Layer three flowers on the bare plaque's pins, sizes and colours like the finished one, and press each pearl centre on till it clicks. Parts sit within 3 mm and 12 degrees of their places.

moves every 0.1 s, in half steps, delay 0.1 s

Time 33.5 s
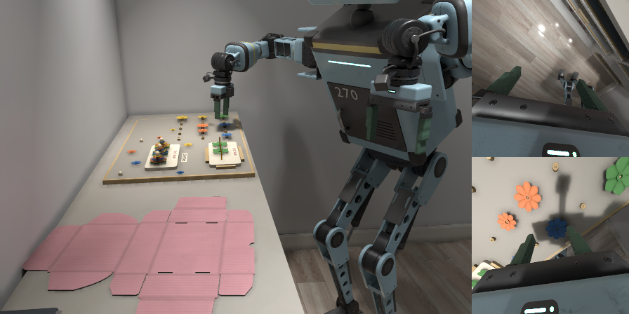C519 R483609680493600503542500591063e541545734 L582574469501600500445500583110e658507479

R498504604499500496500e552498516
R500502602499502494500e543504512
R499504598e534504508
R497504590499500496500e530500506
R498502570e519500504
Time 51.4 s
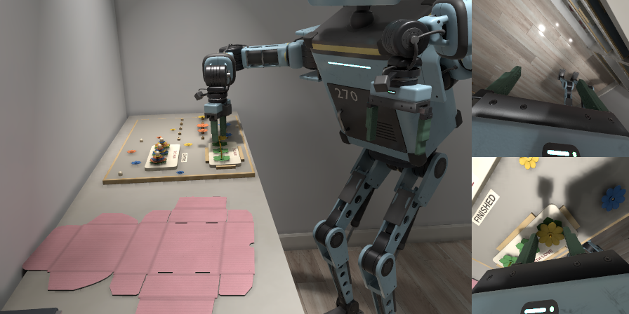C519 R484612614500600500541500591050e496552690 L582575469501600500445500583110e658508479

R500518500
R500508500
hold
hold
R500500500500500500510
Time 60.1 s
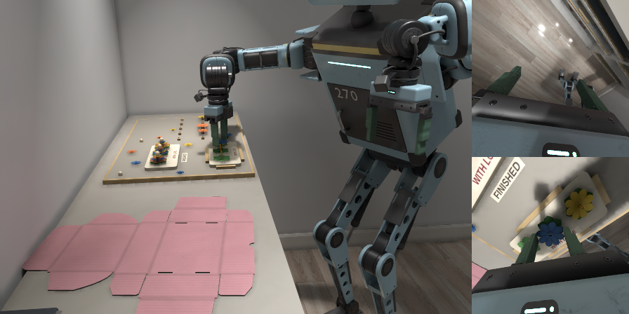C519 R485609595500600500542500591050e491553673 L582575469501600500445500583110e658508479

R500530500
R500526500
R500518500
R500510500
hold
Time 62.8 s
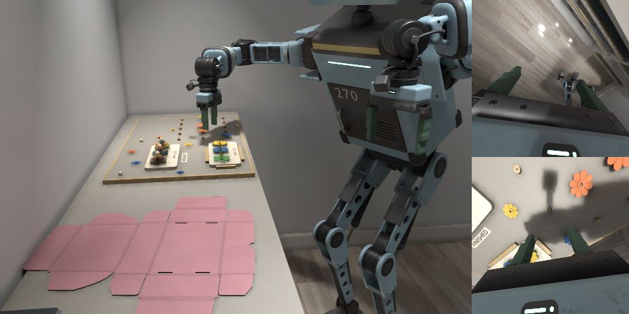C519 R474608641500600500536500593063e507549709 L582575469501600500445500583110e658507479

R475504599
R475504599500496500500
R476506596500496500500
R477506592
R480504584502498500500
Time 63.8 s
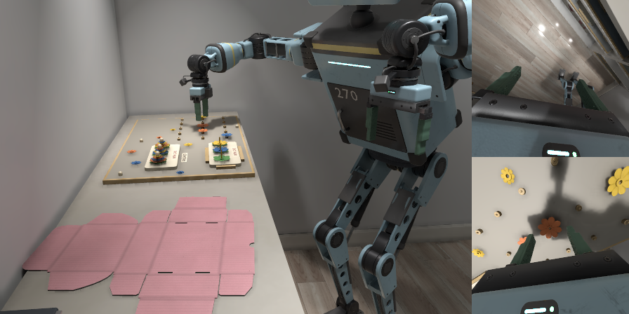C519 R464611681500600500530500595063e526544726 L582575469501600500445500583110e658507479

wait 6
R502500498
hold
R500500500
hold
hold
R500514500
R500526498
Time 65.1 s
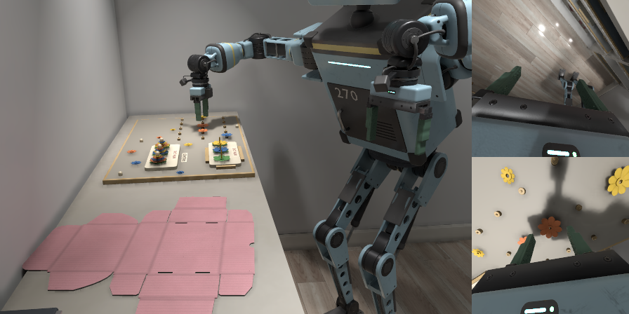C519 R464611681500600500530500595063e526544726 L582575469501600500445500583110e658507479

R500530498
R500528500
R500520502
R498512500
R498506500
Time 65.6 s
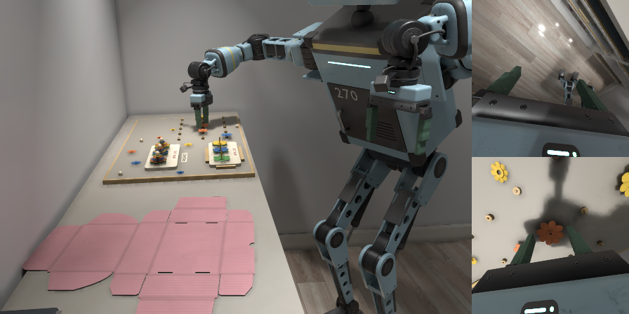C519 R464617681501600500530500595063e525545725 L582575469501600500445500583110e658507479

hold
hold
R500500500500500502484
hold
R502500500500500500500
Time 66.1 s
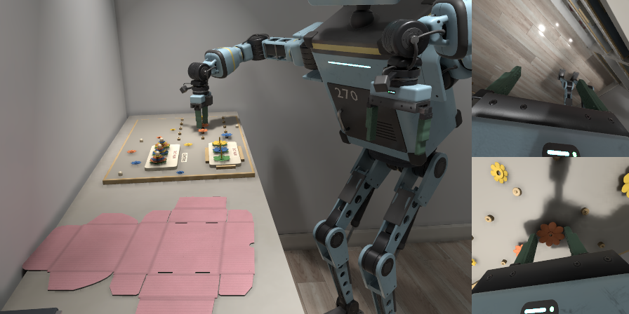C519 R463618681500600500530500595051e525545725 L582575469501600500445500583110e658507479

hold
hold
R500500500500500500496
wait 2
R500484500
R501466496
R505450475
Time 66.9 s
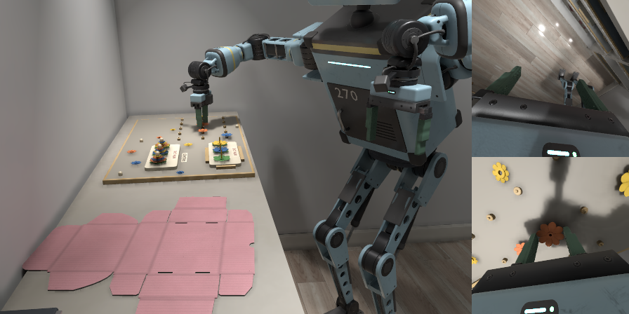C519 R464616681500600500530500595050e525544726 L582575469501600500445500583110e658507479

R508444449500502500500
R513454422
R516474405500502498500
R516490397500504498500
R518498395500504500500e446508454
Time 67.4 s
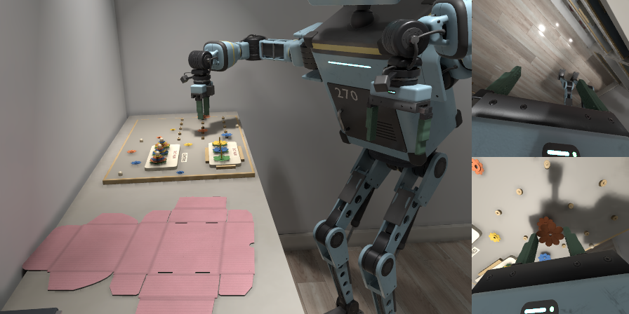C519 R467605662500600500532500595050e520545722 L582575469501600500445500583110e658507479

R520500394500504500500e447504449
R518498395
R518502396500504500500
R518500395500504500500
R518500395500504500500
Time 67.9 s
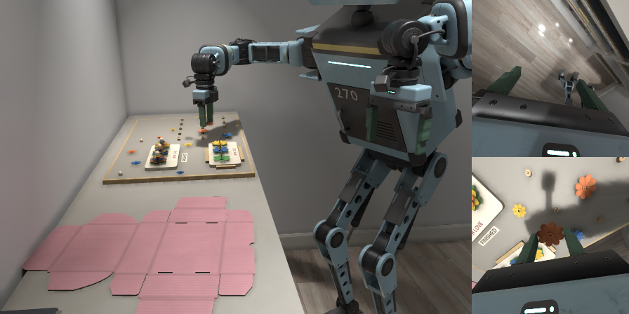C519 R472605633500600500536500593050e505548706 L582575469501600500445500583110e658507479

R518500395500504500500
R518502395e458502412
R518502395498504500500
R518498395498504500500
R518500396
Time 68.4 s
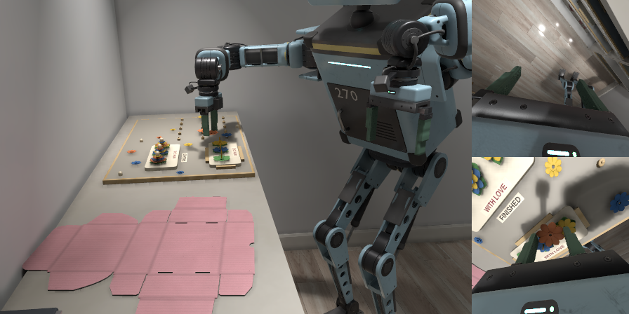C519 R477605604500600500539500592050e493550683 L582575469501600500445500583110e658507479

R517500401500502500500
R516500407
R512500428498502500500
R509500451
R504500477
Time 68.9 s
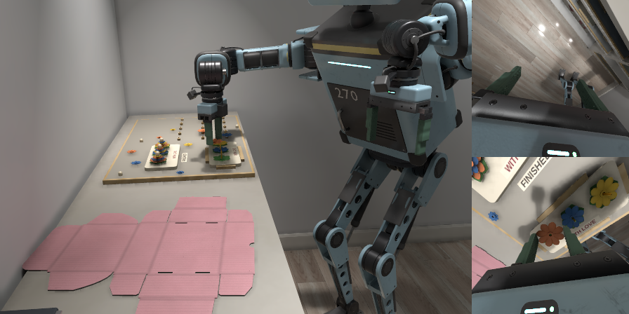C519 R481605581500600500541500591050e489552659 L582575469501600500445500583110e658507479

R501500494500500500500
R500500500
hold
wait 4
R513502493
R524506489
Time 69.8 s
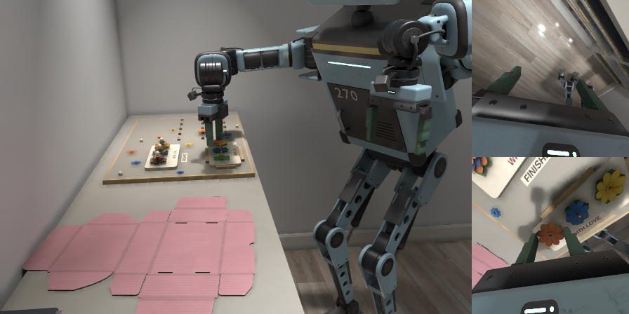C519 R482605579500600500541500591050e489552657 L582575469501600500445500583110e658507479

R524512489
R517514493
R509514496
R502514500
R500516500
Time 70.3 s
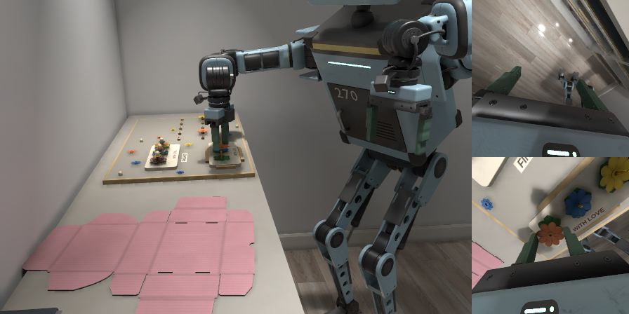C519 R487608577500600500541500591050e489553655 L582575469501600500445500583110e658507479

R500518500
R500524500
R500530500
R500528500
R500518500
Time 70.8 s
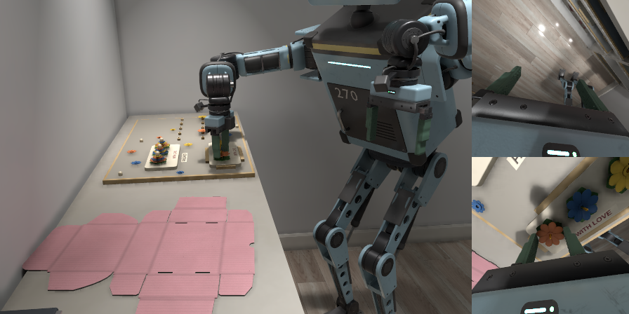C519 R487613577500600500541500591050e489556655 L582575469501600500445500583110e658507479

R500508500
hold
hold
R500500500500500500510
R500498500500500500508
hold
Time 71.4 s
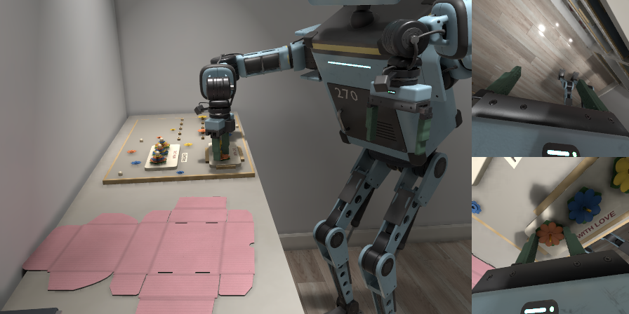C519 R487616577500600500541500591056e490557655 L582575469501600500445500583110e658507479

hold
hold
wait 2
R498478500
R497458505e497474505
R494454530
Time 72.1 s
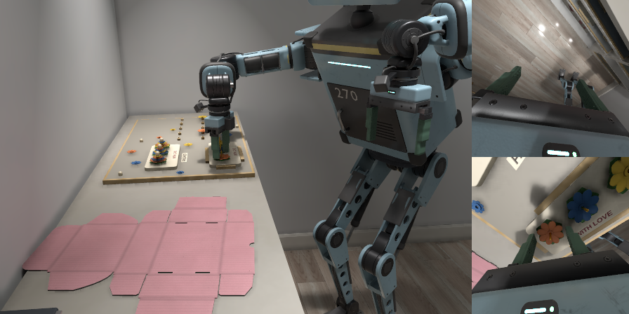C519 R487614577500600500541500591058e489556655 L582575469501600500445500583110e658507479

R488462562500498500494
R480480584
R476498594500498500500
R477508598502496500500
R477506598502496500500
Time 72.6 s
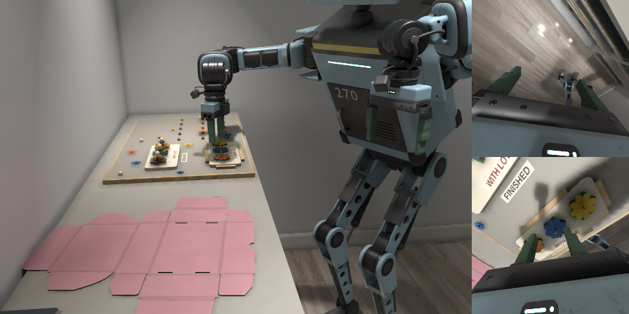C519 R482607596500600500540500592052e490552671 L582575469501600500445500583110e658507479

R476504596500496500500
R476506596500496500500
R475506599500494500500e536486580
R475506599
R476506596500496500500
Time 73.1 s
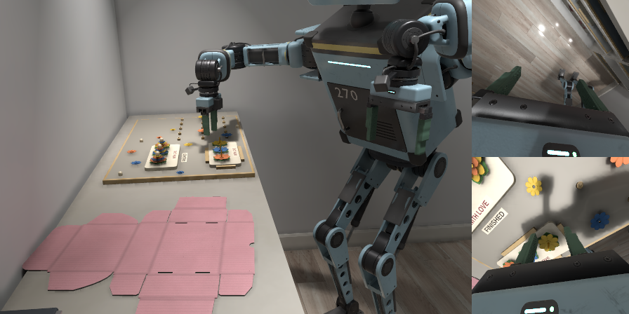C519 R475608623500600499535501594052e498550695 L582574469501600500445500583110e658507479

R479508598502496500500
R477504598502496500500
R476504596500496500500
R477504592500496500500
R478506584
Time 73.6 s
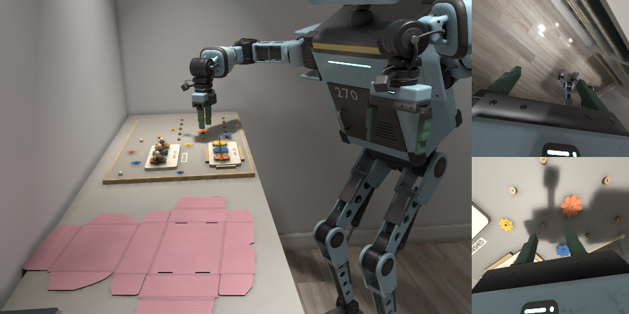C519 R469610650500600500532500595052e511548713 L582575469501600500445500583110e658507479

R484504564500498500500
R488502543
R494502522
hold
hold
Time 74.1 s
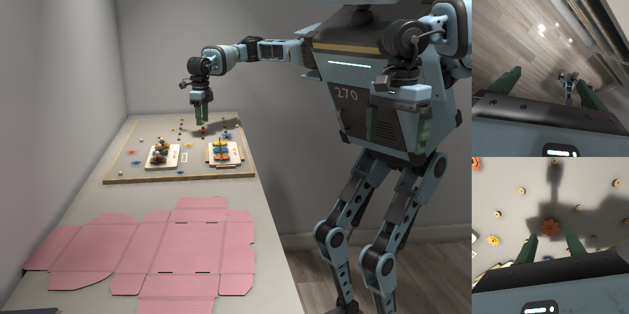C519 R465611663500600500530500595052e517546720 L582575469501600500445500583110e658507479

R500500500
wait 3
R500512498
R499526496
R500530498
R500526500
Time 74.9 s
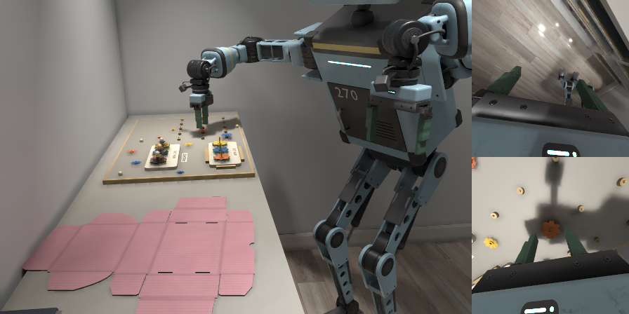C519 R465614662500600500530500595052e517547719 L582575469501600500445500583110e658507479

R500520500
R500514500
hold
hold
R500500500500500500485
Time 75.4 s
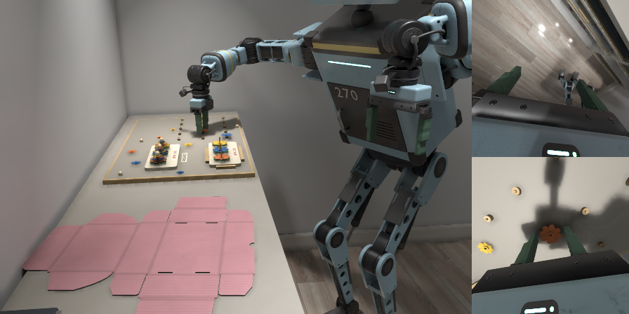C519 R465618662500600500530500595052e516548719 L582575469501600500445500583110e658507479

hold
hold
R500500500500500500496
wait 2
R500486500
R502470498
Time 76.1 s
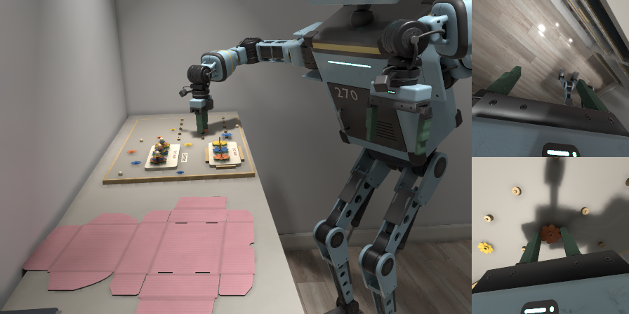C519 R465618662500600500530500595040e516547719 L582575469501600500445500583110e658507479

R506454480500498500500
R511446461
R518454437500496500500
R524470418500494500500
R529486409502492500500e457502456
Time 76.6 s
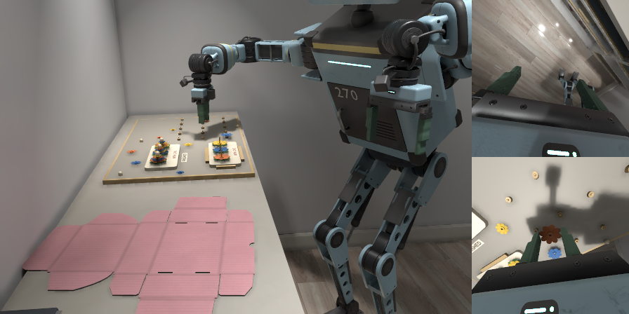C519 R468606652500600500528500596040e514547717 L582575469501600500445500583110e658507479

R528496407500492500500
R528498405500492500500
R528500407500494498500
R527500411500494498500
R525500420
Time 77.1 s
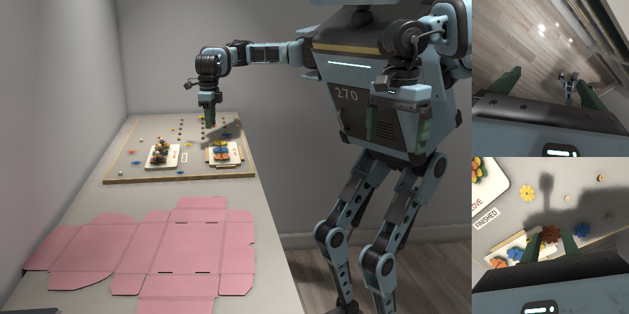C519 R475605629500600501522500597040e502549702 L582575469501600500445500583110e658507479

R519500439498498500500
R513500461498498500500
R506502480
hold
hold
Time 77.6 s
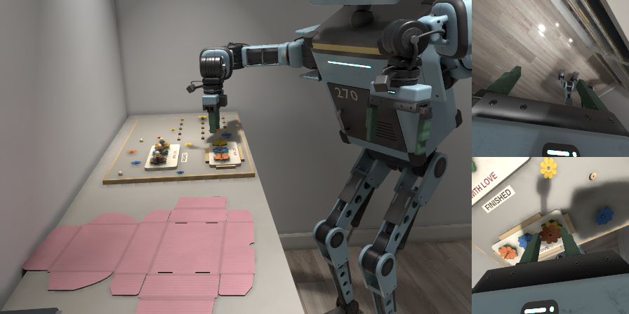C519 R480605614500600500520500598040e496550691 L582575469501600500445500583110e658507479

hold
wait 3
R512504498
R524510495
R522514496
R510516498
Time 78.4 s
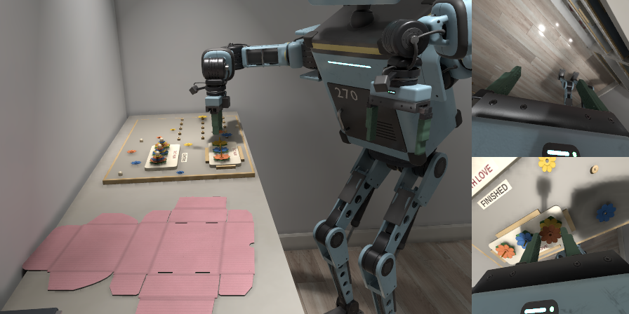C519 R482606614500600500520500598040e496551691 L582575469501600500445500583110e658507479

R502516500e500498498
R500516500
R500520500
R500528500
R500526500
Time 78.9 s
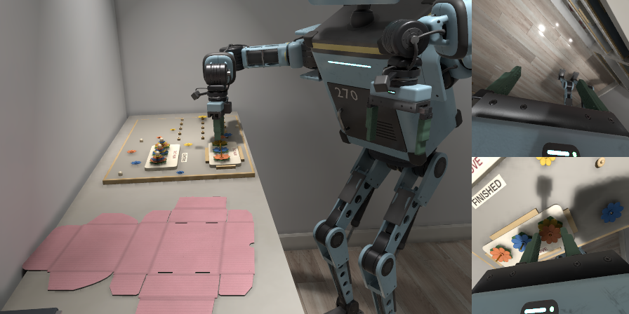C519 R484611614500600500520500598040e496552691 L582575469501600500445500583110e658507479

R500520500
hold
hold
hold
R500500500500500500510
R500498500500500500509
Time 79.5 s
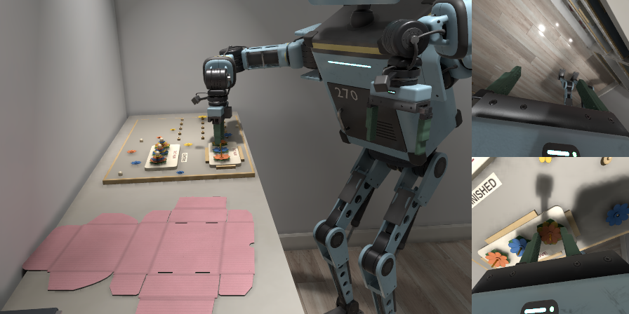C519 R484615614500600500520500598040e496553690 L582575469501600500445500583110e658507479

hold
hold
hold
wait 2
R500478502
R498456509500500500503
